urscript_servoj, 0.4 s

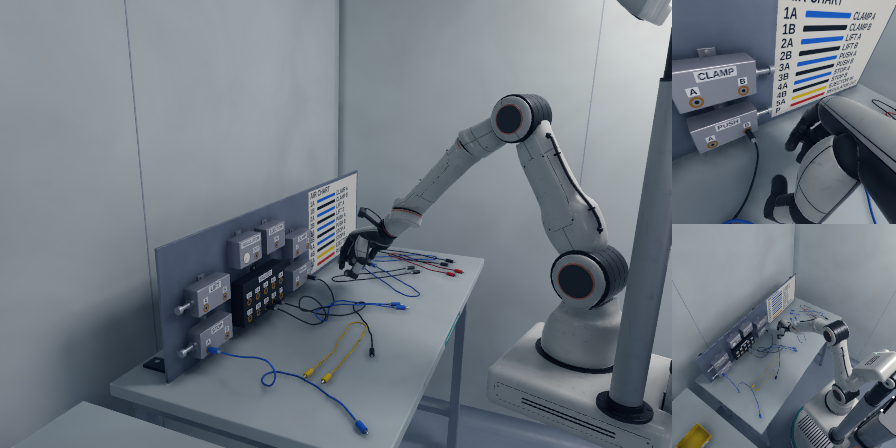R joints 9 25 111 -56 -5 96, 745 -45 924, 29 37 -88, 82 -58 2, 24, tips 24 34 155, 24 99 156, 9 62 105, -14 57 94, -30 55 85. Torso joints 517. Base. Camera -178 1092 1471, 62 -74 -26, -77 -64 1
servoj([0.1618, 0.4352, 1.9422, -0.9856, -0.0947, 1.6763])
rq_move(209)
set_thumb([0.024, 0.034, 0.155])
set_index([0.024, 0.099, 0.156])
set_middle([0.009, 0.062, 0.105])
set_ring([-0.014, 0.057, 0.094])
set_little([-0.030, 0.055, 0.085])
set_torso([0.517])
set_base([0.000, 0.000, 0.0000])

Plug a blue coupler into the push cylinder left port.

servoj([0.3478, 0.4891, 1.9308, -1.3175, -0.6401, 1.8127])
set_index([0.024, 0.098, 0.156])
set_ring([-0.014, 0.057, 0.093])
set_little([-0.030, 0.056, 0.084])
set_base([0.000, 0.000, 0.0001])
